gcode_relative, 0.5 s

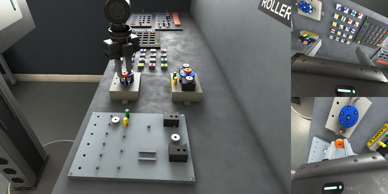R 514 -76 115, 0 0 -100, 82 57 0, 26. L 590 229 332, 0 0 -100, 0 100 0, 110. Base. Camera 573 -645 449, 2 79 -62, 100 -3 -2

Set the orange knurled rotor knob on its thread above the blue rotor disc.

T1 G91 G1 X-0.7 Y59.4 Z-11.4 A0.1 B0.3 C14.9 S0.0
